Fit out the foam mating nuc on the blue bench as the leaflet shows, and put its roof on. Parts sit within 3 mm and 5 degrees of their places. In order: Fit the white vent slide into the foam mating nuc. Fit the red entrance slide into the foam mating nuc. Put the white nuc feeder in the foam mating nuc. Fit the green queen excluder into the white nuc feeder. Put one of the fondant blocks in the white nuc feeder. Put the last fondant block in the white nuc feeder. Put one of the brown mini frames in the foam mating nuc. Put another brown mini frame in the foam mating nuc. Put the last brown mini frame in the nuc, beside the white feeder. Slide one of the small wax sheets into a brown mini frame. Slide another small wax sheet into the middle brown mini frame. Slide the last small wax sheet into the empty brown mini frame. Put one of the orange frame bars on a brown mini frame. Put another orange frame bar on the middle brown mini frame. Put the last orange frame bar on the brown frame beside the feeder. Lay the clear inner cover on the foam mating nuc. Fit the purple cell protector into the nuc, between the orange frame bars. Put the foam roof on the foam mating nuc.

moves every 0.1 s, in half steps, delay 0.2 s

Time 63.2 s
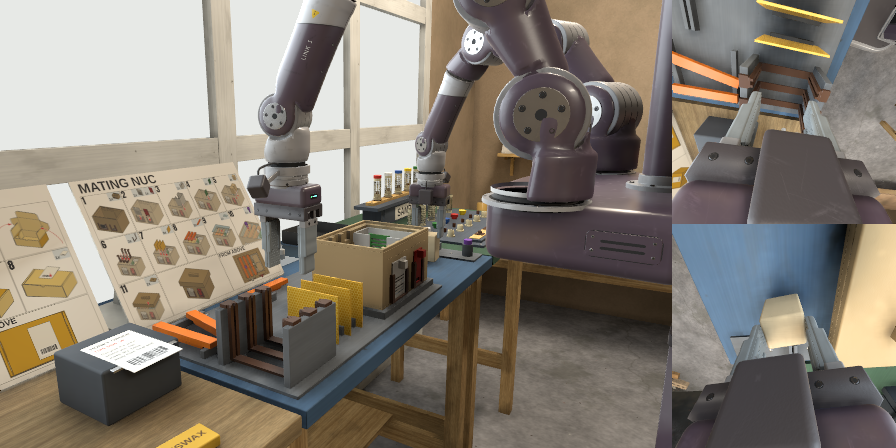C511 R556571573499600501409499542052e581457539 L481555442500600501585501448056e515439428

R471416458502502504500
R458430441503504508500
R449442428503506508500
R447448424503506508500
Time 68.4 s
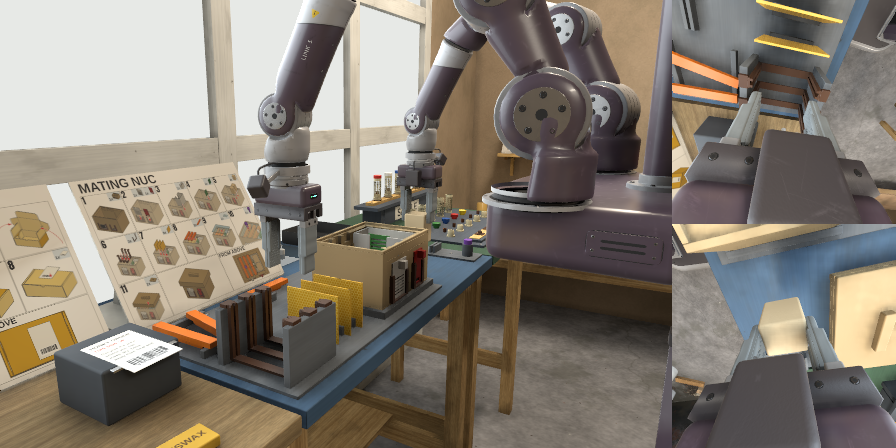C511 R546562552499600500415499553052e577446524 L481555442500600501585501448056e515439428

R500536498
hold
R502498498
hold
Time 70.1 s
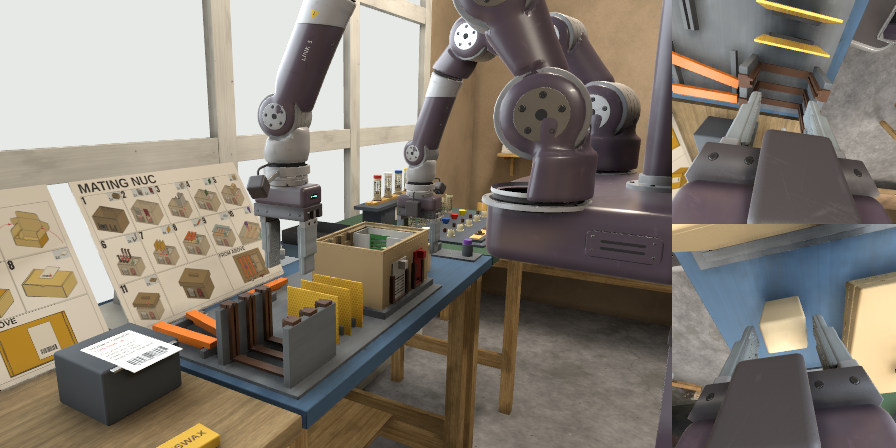C511 R546576552499600500415499553070e572457529 L481555442500600501585500448056e515439428

R474422462500500500460
R454438439500500498460
R441456424498500498471
R435470418
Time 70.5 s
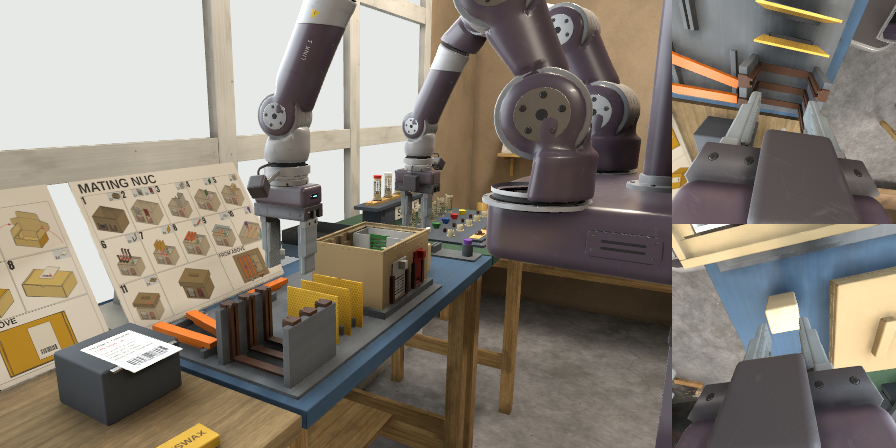C511 R543560548498600501415498553030e576446521 L481555442500600500585500448056e515439428

R437476418
R445480424498500500500
R460498445
R476516466498500500500
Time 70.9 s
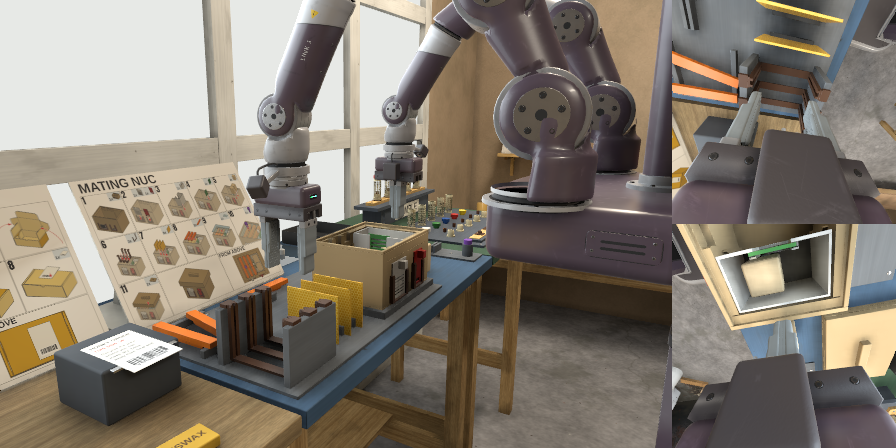C511 R528552529499600501415499553000e570442508 L481555442500600500585500448056e515439428

R491516485
hold
hold
hold
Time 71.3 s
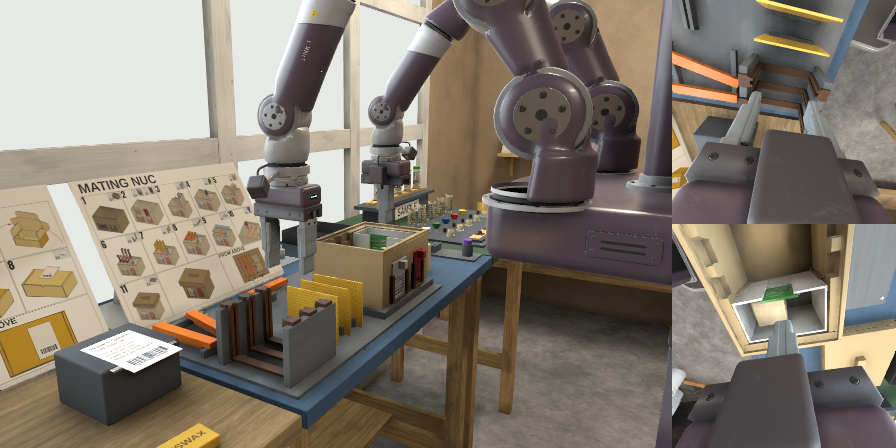C511 R524554523500600501415500553000e567444506 L481555442500600501585500448056e515439428

R515508491
R525518486
R519528487
R508536495
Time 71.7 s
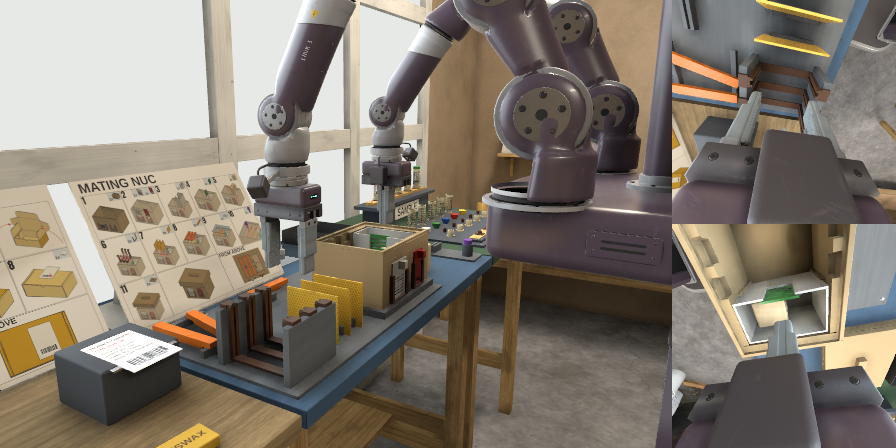C511 R525555522500600500415500553000e567444506 L481555442500600501585500448056e515439428

R504542500
R502542500
R502530500
R502516500
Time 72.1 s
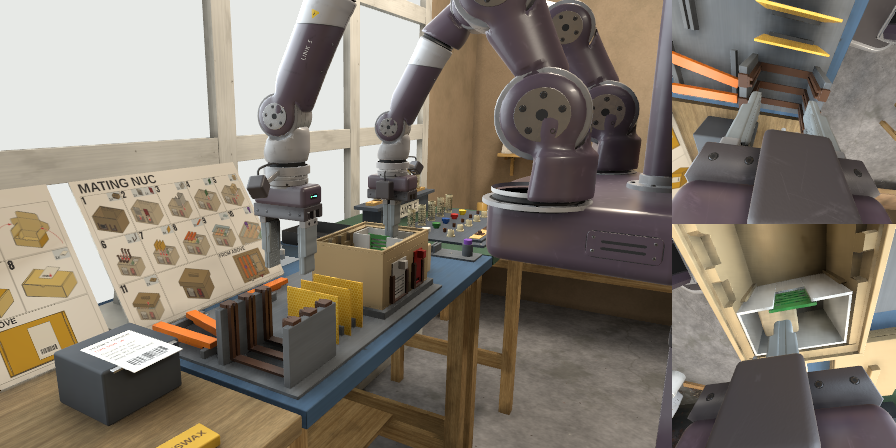C511 R527563521500600500415500553000e565448507 L481555442500600501585500448056e515439428

hold
R502502498
R504502498
R508502497
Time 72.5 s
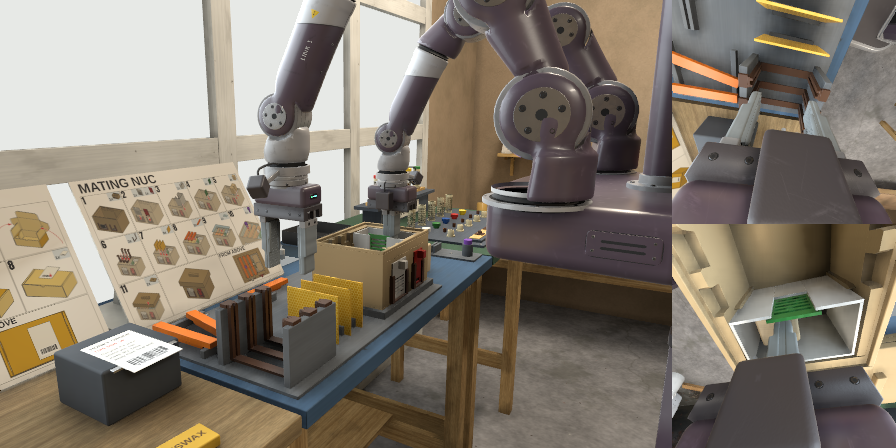C511 R527567521500600500415499553000e563451507 L481555442500600501585501448056e515439428

R510502495
R511502493500500500500
hold
R506500498
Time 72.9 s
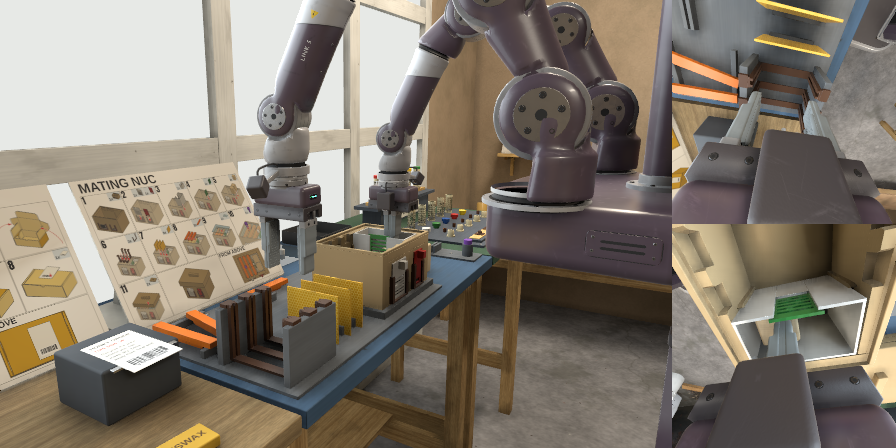C511 R528567520499600500415499553000e563451507 L481555442500600501585500448056e515439428

R504494500
R504486500
R502474500
R498466502
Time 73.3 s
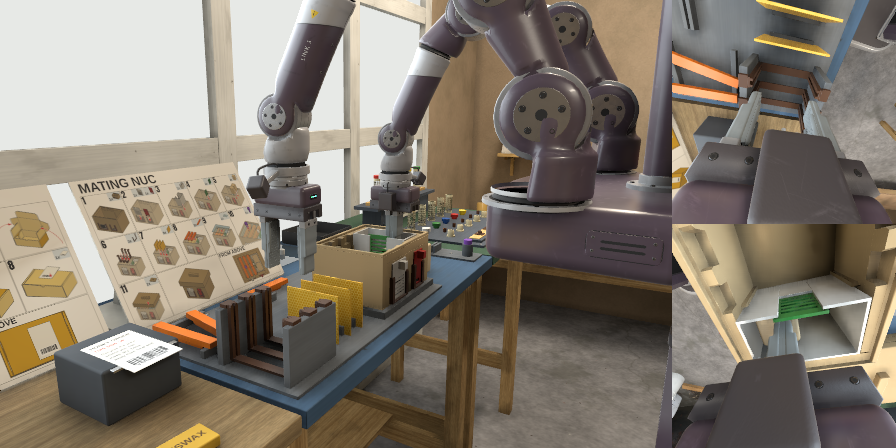C511 R528567520499600500415499553000e563450507 L481555442500600501585500448056e515439428

R488458507
R481456513
R483466513
R487478509
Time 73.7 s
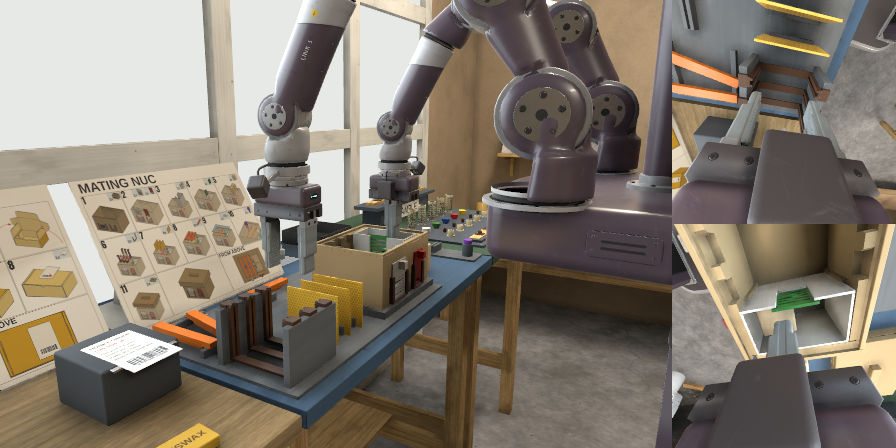C511 R526559521499600501415499553000e567445506 L481555442500600501585500448056e515439428

R496490506
R500496502
hold
hold
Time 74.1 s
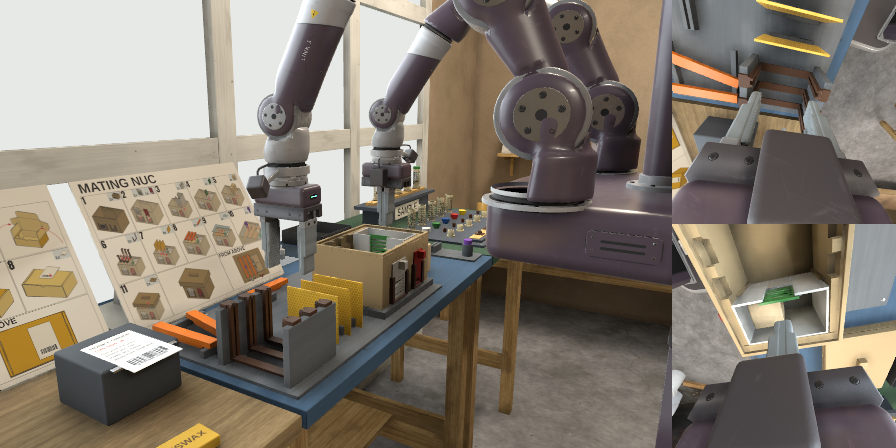C511 R524555523499600500415499553000e567445506 L481555442500600501585500448056e515439428

R511494511
R522490526
R539492547
R554496566500500500540
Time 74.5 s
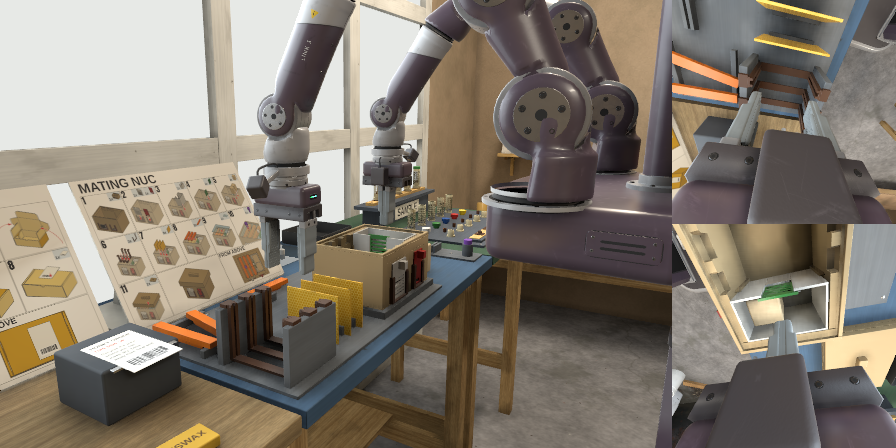C511 R525554525499600500415499553000e567444507 L481555442500600501585500448056e515439428

R563498576500500500540
R567500581500500498540
R563506576500500498540
R554514566502500498537
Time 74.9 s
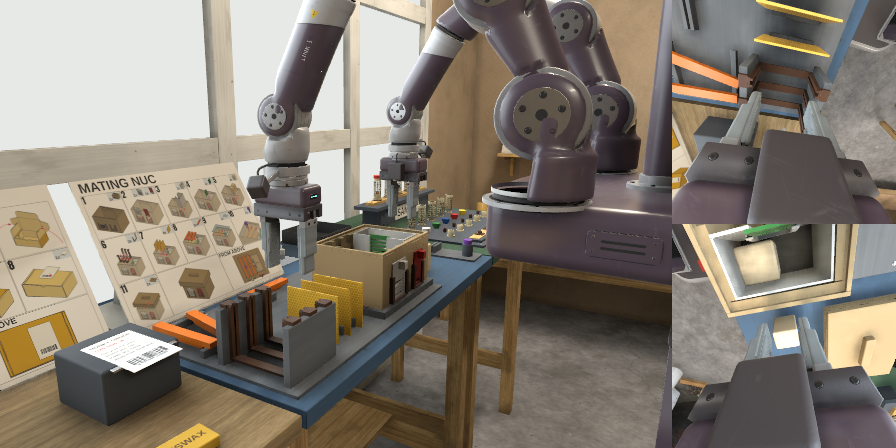C511 R536554539499600500415499553046e573443514 L481555442500600501585500448056e515439428

R537530545
R521542521
R509530509
R504510502500500500500
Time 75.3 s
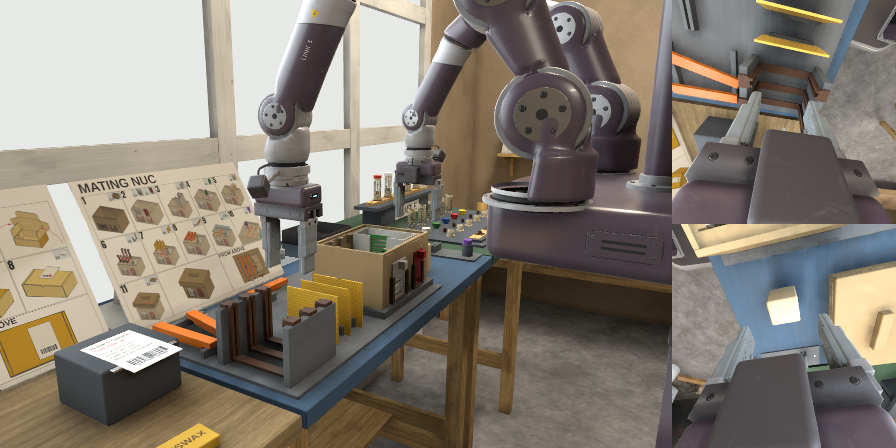C511 R546559551500600500415500553083e577445523 L481555442500600501585501448056e515439428

R502498498
hold
R502502498502500500490
R502520500
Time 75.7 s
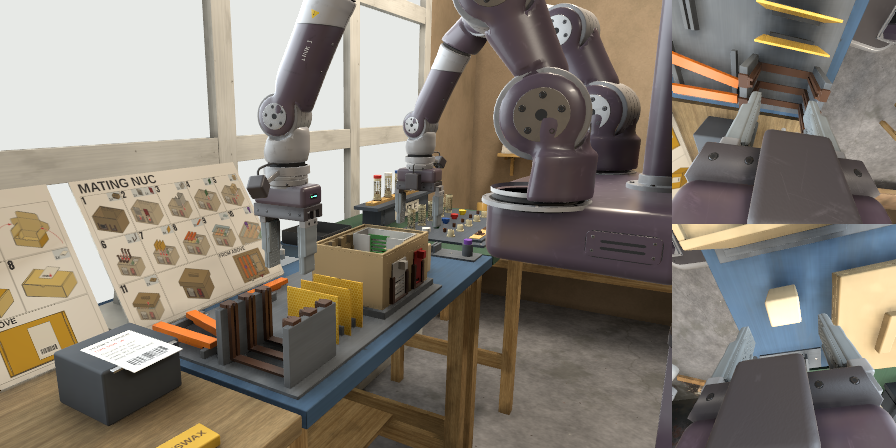C511 R546561552500600500415500553083e577447525 L481555442500600501585500448056e515439428

R502538498
R502544498500498502500
R502542500e481528519 Le502500500
R502538500
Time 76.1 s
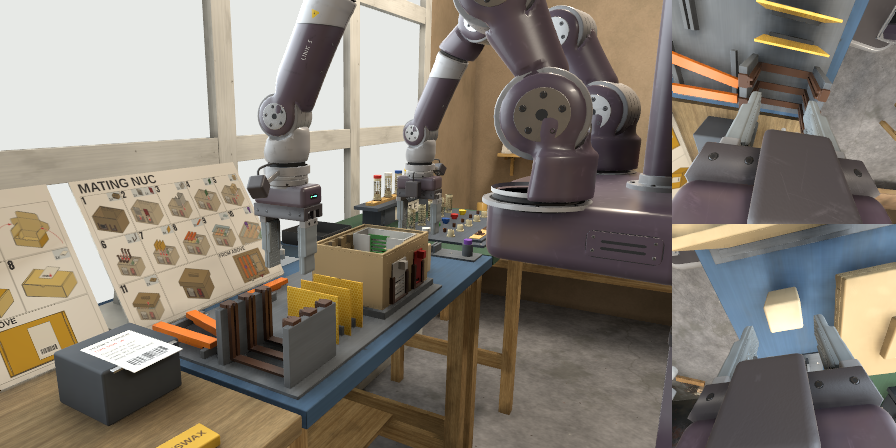C511 R546567552500600500415500553073e575450526 L481555442500600501585500448056e515439428

R502530498
R500516498
hold
hold
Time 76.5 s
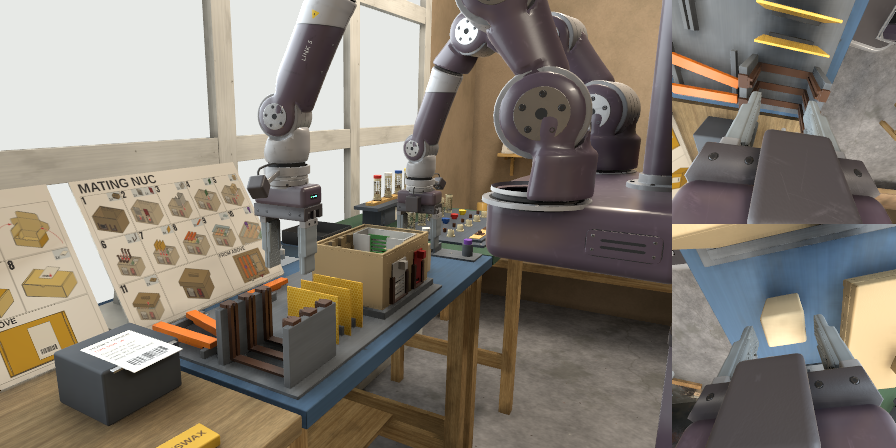C511 R546575552499600500415499552073e572456529 L481555442500600501585500448056e515439428

R502498500502500500460
R502498500500500500460
R502498498500500500460
R502498498500500500490
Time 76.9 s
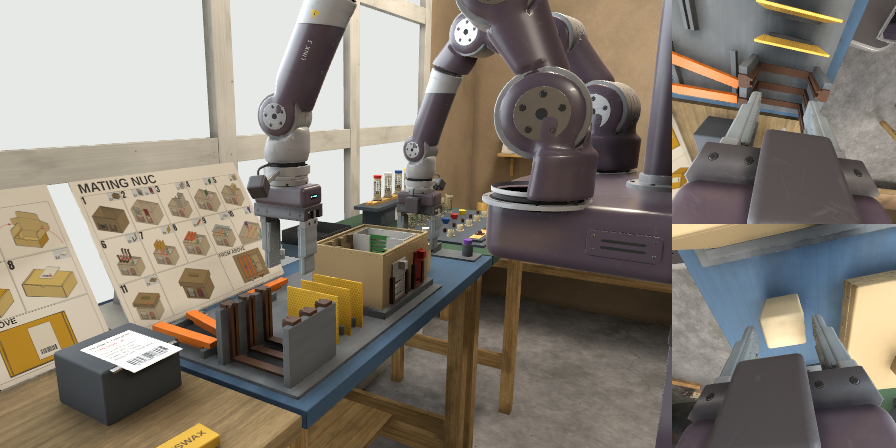C511 R546575552499600500415499552052e571456529 L481555442500600501585500448056e515439428

R502498498500500500490
R502498500500502500490
hold
R502498500500500500500
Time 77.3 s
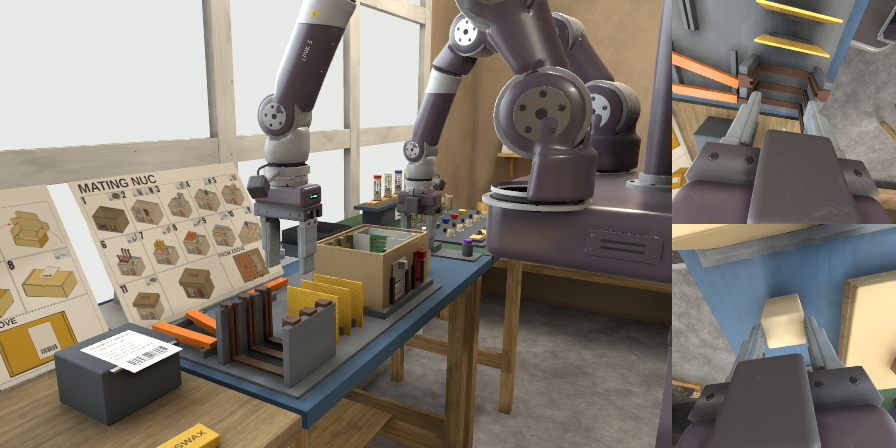C511 R546575552499600501415499552052e571456529 L481555442500600501585500448056e515439428

hold
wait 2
R500474498
R500444498
R502414498
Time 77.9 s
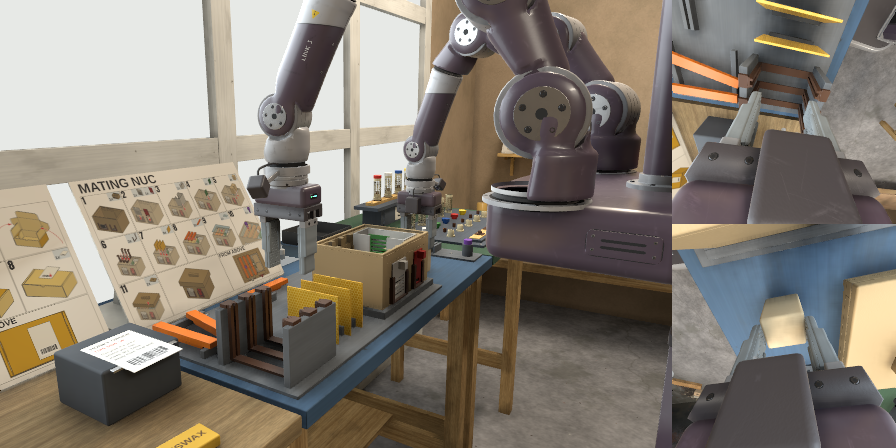C511 R547575552500600501415499552052e571456529 L481555442500600501585500448056e515439428

R500396496
R491390485
R478396472500500500500
R459410457504500506500
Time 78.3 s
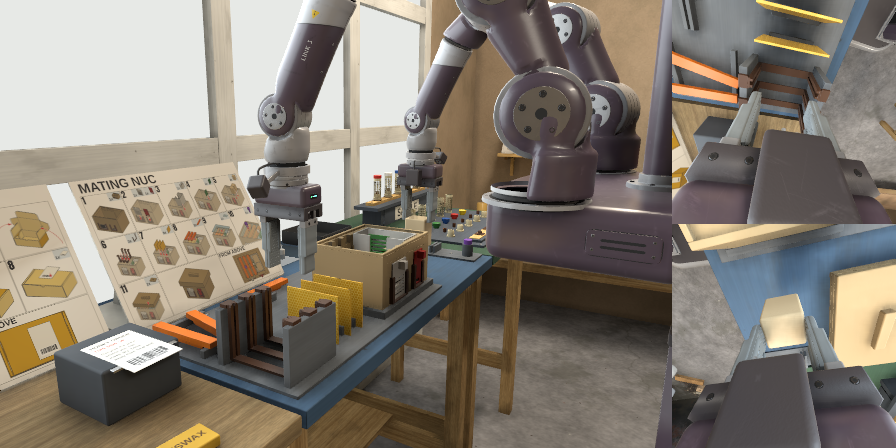C511 R546556551499600501415499552052e577445524 L481555442500600500585500448056e515439428

R442428442507500514500
R430446429509500517500
R429462423509500515500
R433474425507498514500
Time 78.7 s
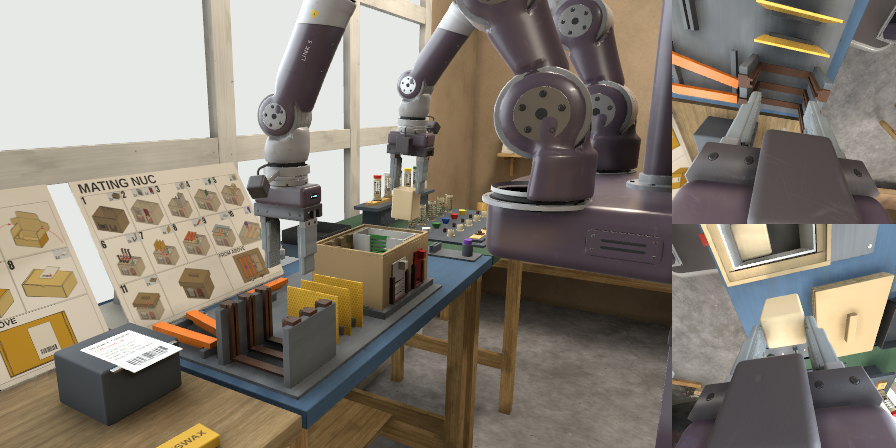C511 R536538541493600505415491552052e582434512 L481555442500600500585500448056e515439428

R440484436507498514500
R461506457
R481526477500500504500
R495522492
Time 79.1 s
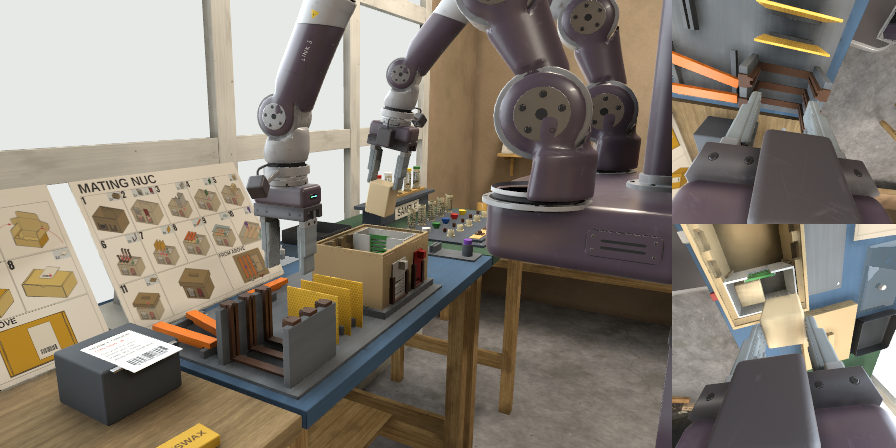C511 R522535526483598511416480551052e579432501 L481555442500600501585500448056e515439428

R500506498500500502500
hold
hold
R502510498502500502500
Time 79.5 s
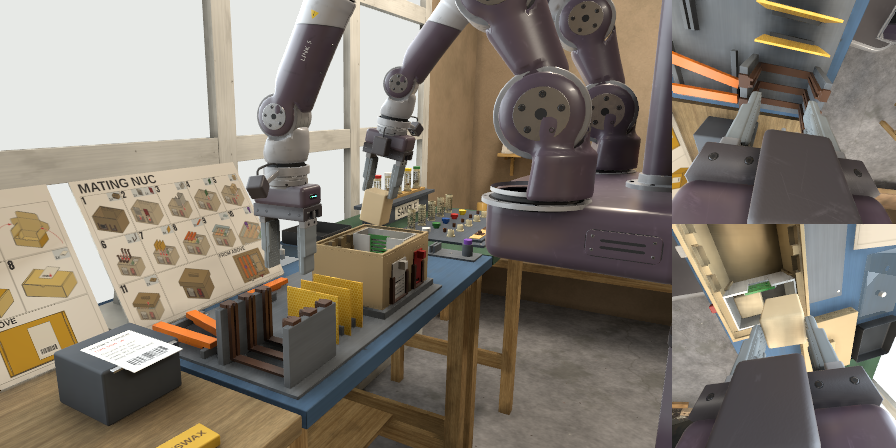C511 R521538525482598511417479551052e578433501 L481555442500600501585500448056e515439428

R502524500
R502528500
R502526500
R504536500
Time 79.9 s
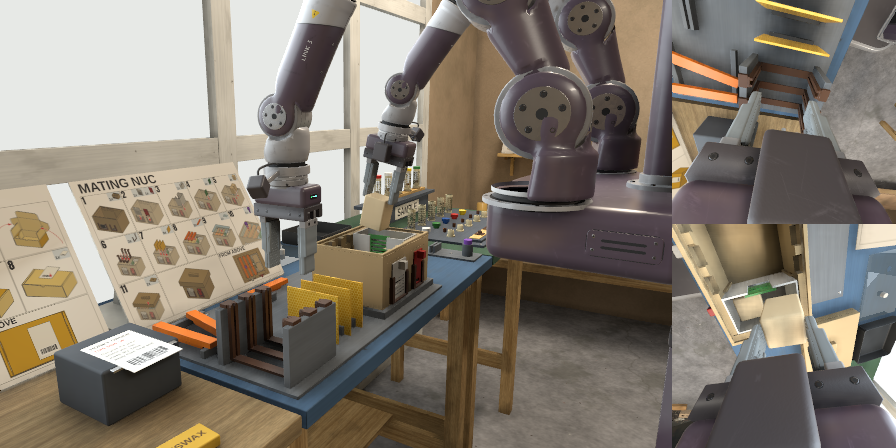C511 R521542525482598511417478551052e576434501 L481555442500600501585500448056e515439428

R502550500
R502550500
R502544498
R504524498
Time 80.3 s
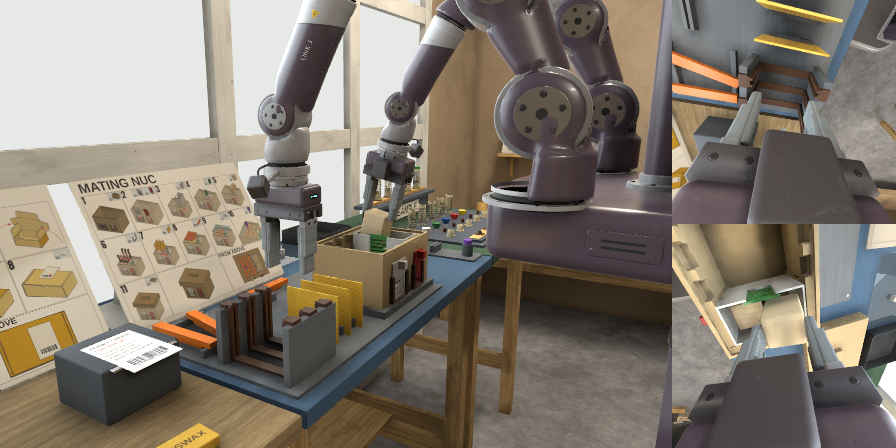C511 R521552525482598511417478551052e572439503 L481555442500600501585501448056e515439428

hold
hold
R502496500
hold
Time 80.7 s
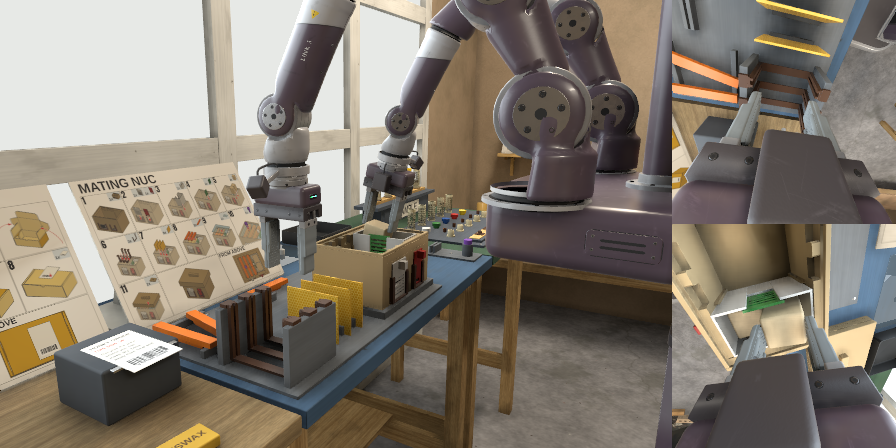C511 R521557525481598512417478551052e569443504 L481555442500600501585500448056e515439428

hold
hold
R502498500
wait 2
R502496500
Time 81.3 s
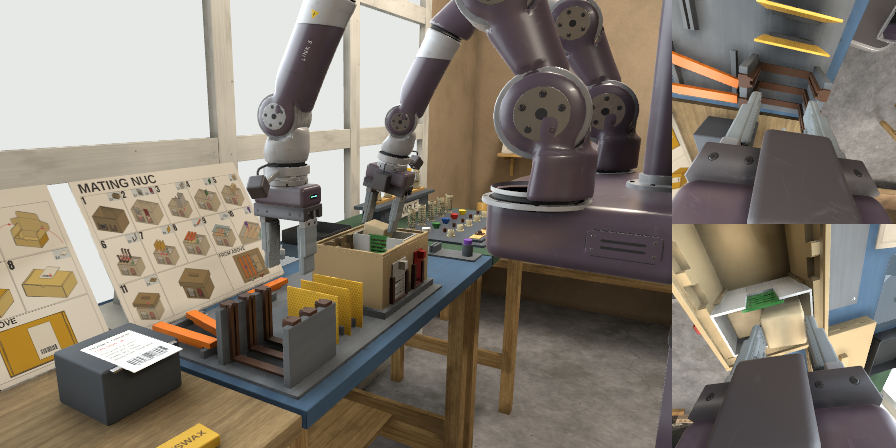C511 R521557525481598512417478551052e569443505 L481555442500600501585500448056e515439428

hold
R502502500
R502512500
R500518500
R500520500
R502518498
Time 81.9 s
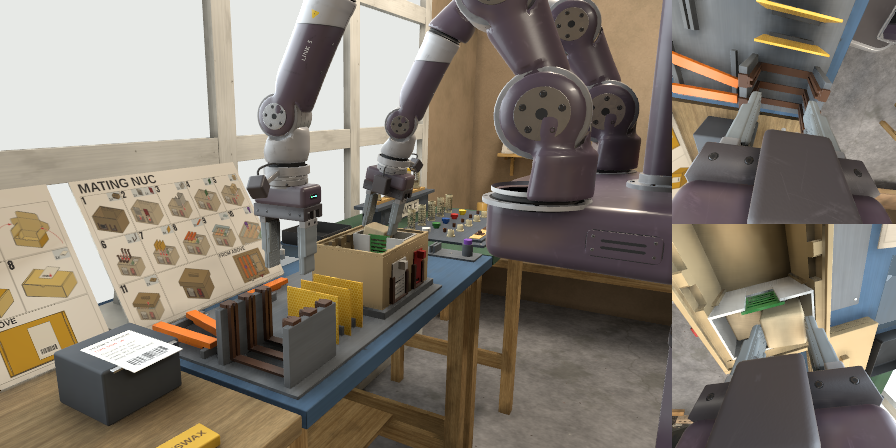C511 R520559525481598512417478551052e568444505 L481555442500600501585500448056e515439428

R502514498
R504510500
R504504500
R502500500500500500510
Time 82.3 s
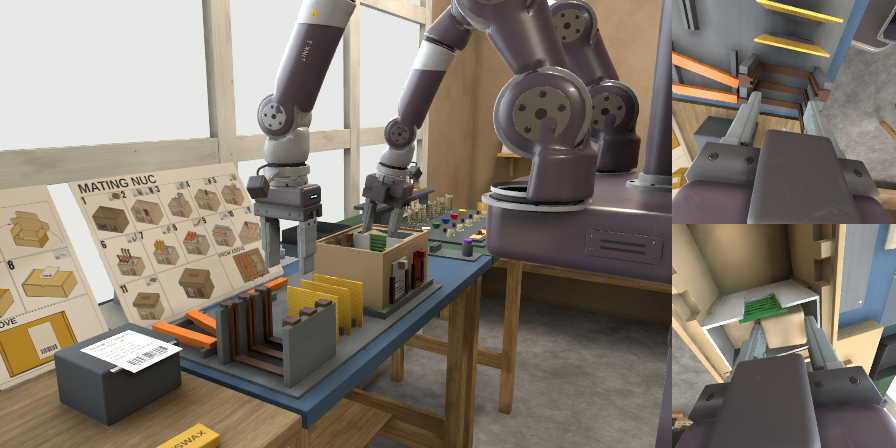C511 R520563525481598512417478551052e566447506 L481555442500600501585500448056e515439428

R502498498500500500503
hold
hold
hold
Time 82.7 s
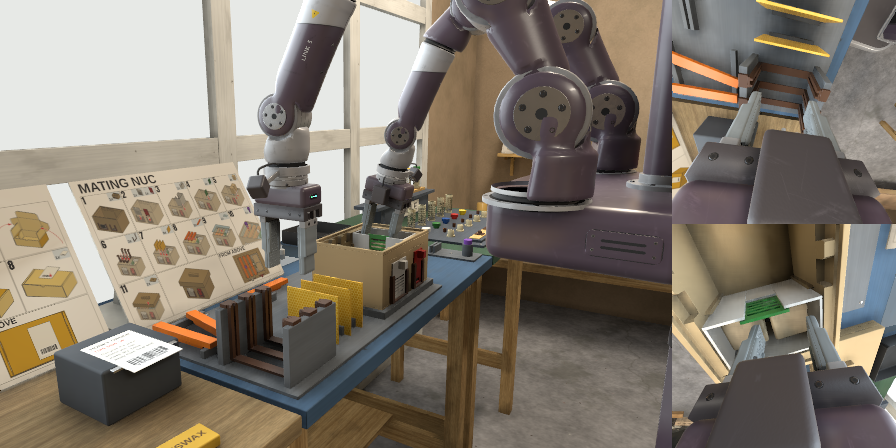C511 R520563525481598512417478551055e565448506 L481555442500600501585500448056e515439428

hold
R502498500
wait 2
R521498487497500492460
R538496474489500483460
R548496469485500479460
R550498467485500477500
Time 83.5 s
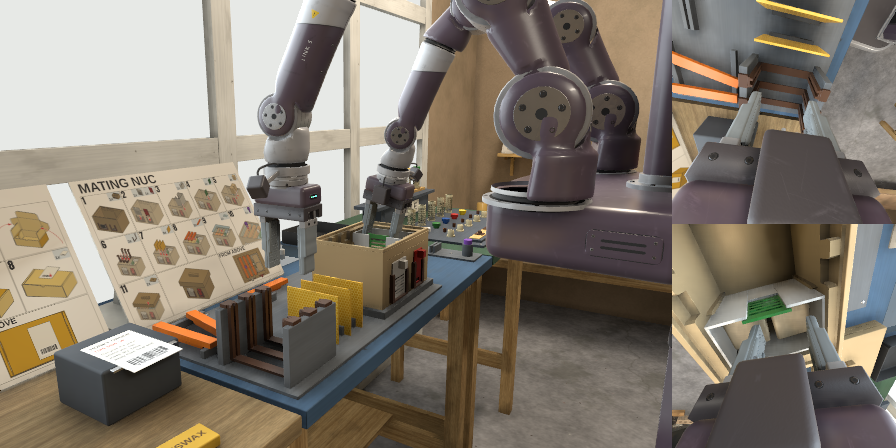C511 R522563524484598511416481551041e565447506 L481555442500600501585500448056e515439428

R536508476489500483500
R517518489495500492500
R506518496
R502514498
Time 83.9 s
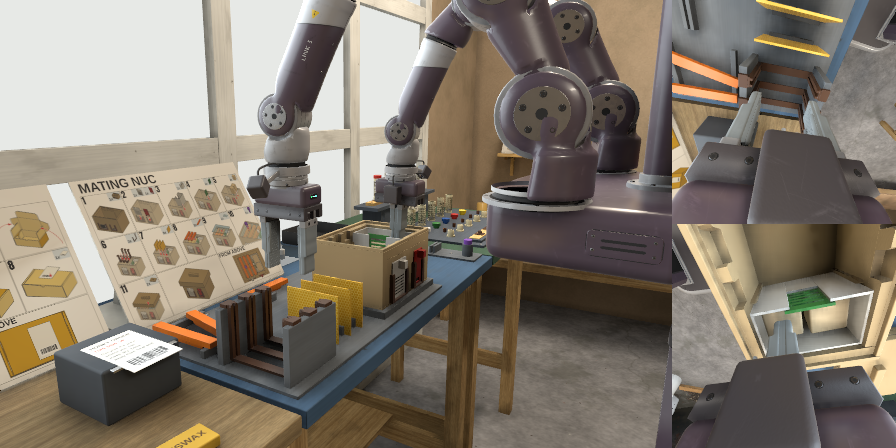C511 R531565518499600501415498552000e564447506 L481555442500600501585500448056e515439428

hold
hold
R500500502
R498500504
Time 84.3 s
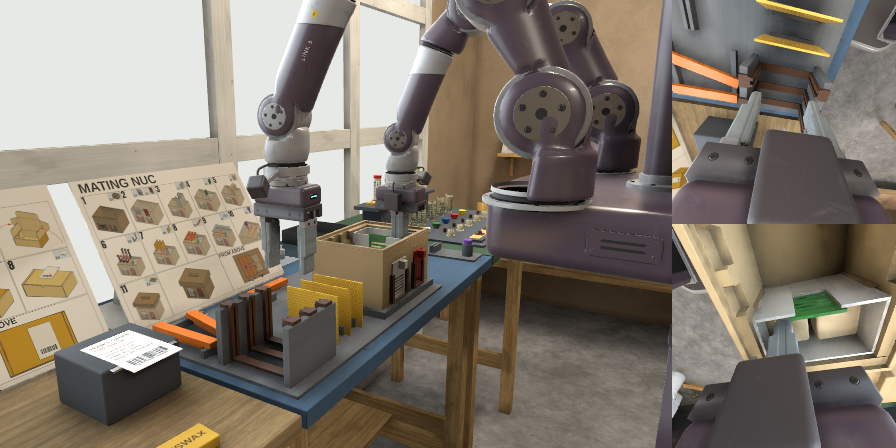C511 R531567518500600501415499552000e564449506 L481555442500600501585500448056e515439428

hold
hold
hold
hold
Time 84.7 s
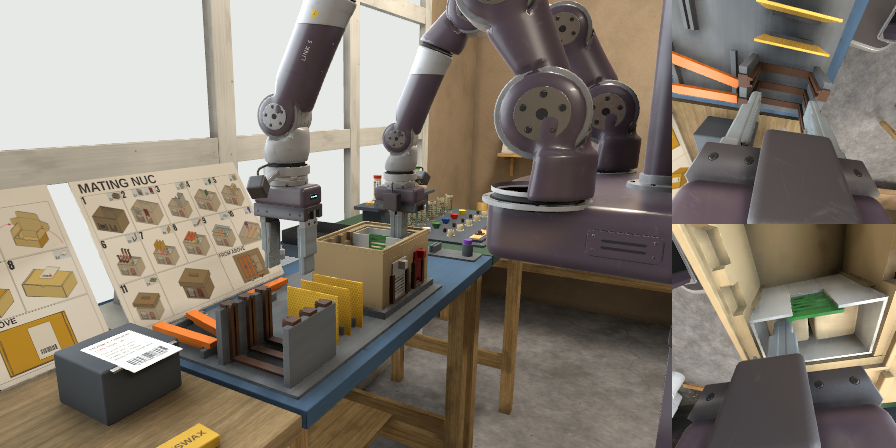C511 R531567518500600501415499552000e563449506 L481555442500600501585500448056e515439428

R502498502
hold
R502496500
hold
R502494498
R502488500
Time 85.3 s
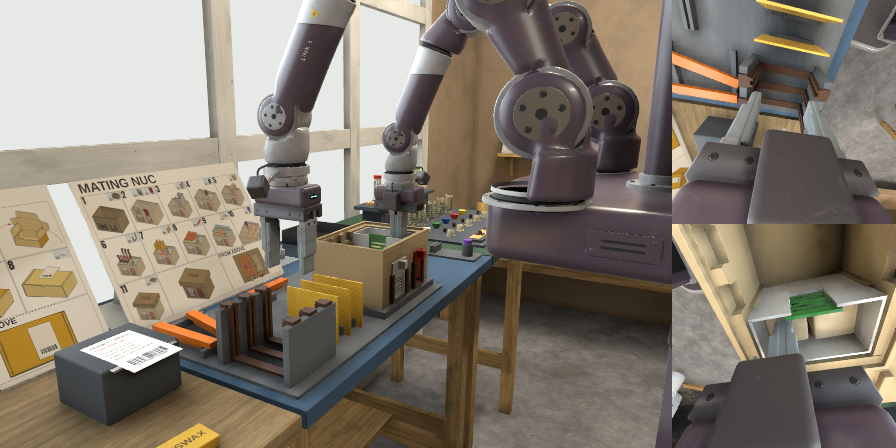C511 R531567519500600501415499552000e563449506 L481555442500600501585500448056e515439428

R498476502
R494464506
R481458515
R470458522
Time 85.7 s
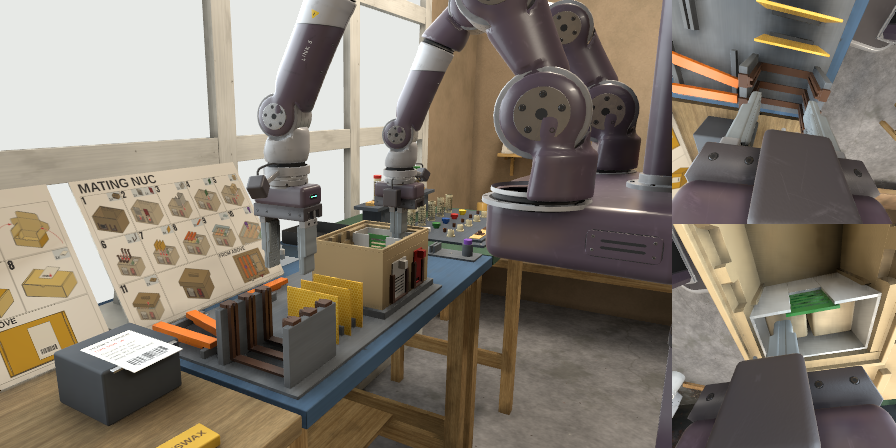C511 R530563519499600501415499552000e565446506 L481555442500600501585500448056e515439428

R473468518
R483480513
R493490508
hold
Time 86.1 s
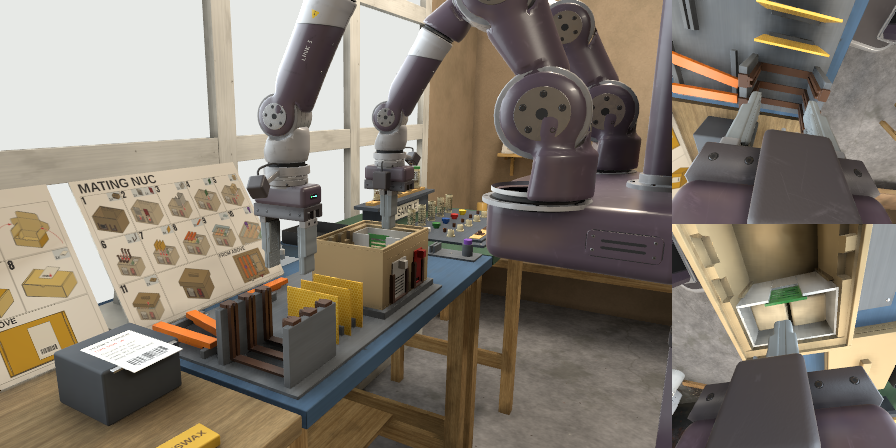C511 R524555522500600501415499552000e566444506 L481555442500600501585500448056e515439428

hold
R487502513
R472504524
R470506528
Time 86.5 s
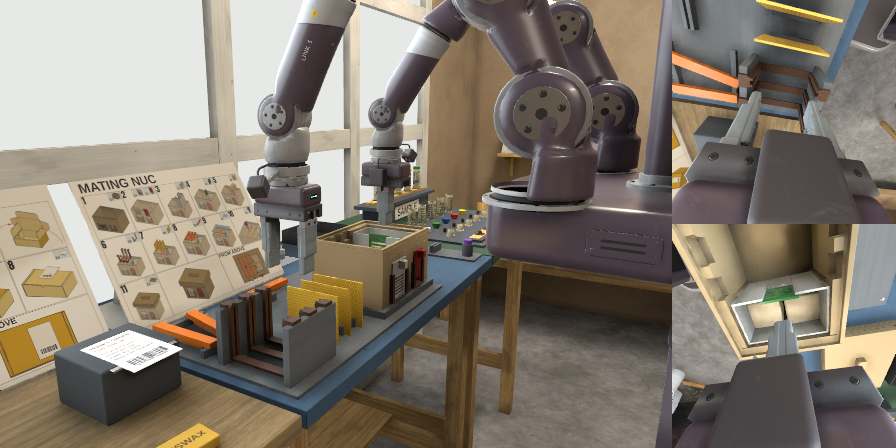C511 R524555523500600501415499552000e566444506 L481555442500600501585500448056e515439428

R476510525
R487520513
R498534504
R502540500
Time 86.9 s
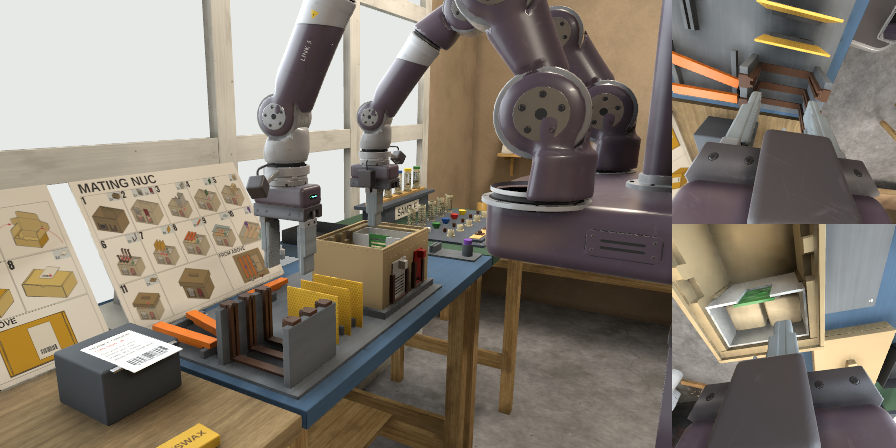C511 R517557529500600501415500552000e561450510 L481555442500600501585500448056e515439428

R502538500
R502526500
R504516500
hold
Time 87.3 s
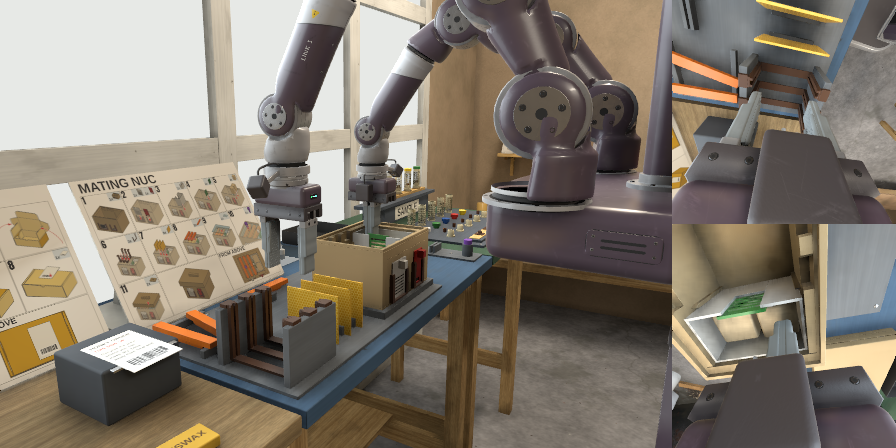C511 R517565529500600501415500552000e559454511 L481555442500600501585501448056e515439428

R502500498
R502500496
R504500494
hold
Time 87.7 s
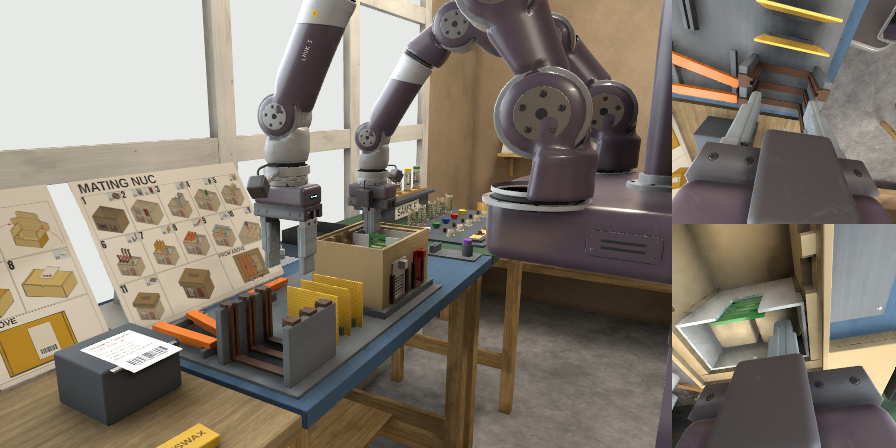C511 R517567529499600501415499552000e558456511 L481555442500600501585500448056e515439428

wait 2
R502498498
hold
R502496500
hold
